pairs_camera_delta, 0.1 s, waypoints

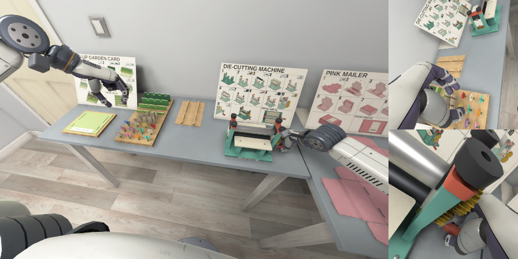R 409 83 641, -4 69 73, 18 -71 68, 15, tips 14 30 124, 24 60 125, 6 60 125, -10 43 56, -22 42 51. L -268 -96 463, 0 69 72, -86 37 -35, 31, tips 15 -24 125, 24 -70 126, 7 -69 125, -10 -40 66, -21 -39 59. Base. Camera 542, 0 -69 -72

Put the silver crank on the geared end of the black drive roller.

R: position x=+0 y=-1 z=+0 rotation rx=-0.1 ry=-0.1 rz=+0.0 grip=-1 thumb thumb_x=+0 thumb_y=+0 thumb_z=+0 index index_x=+0 index_y=+0 index_z=+0 middle middle_x=+0 middle_y=+0 middle_z=+0 ring ring_x=+0 ring_y=+0 ring_z=+0 little little_x=+1 little_y=-1 little_z=+1 | L: position x=+0 y=+0 z=+0 rotation rx=+0.4 ry=-0.6 rz=-0.3 grip=+1 thumb thumb_x=+0 thumb_y=+0 thumb_z=-1 index index_x=+0 index_y=-1 index_z=-1 middle middle_x=+0 middle_y=+0 middle_z=+0 little little_x=+1 little_y=+0 little_z=-1 | base forward=+0 left=+0 turn_left=+0.0
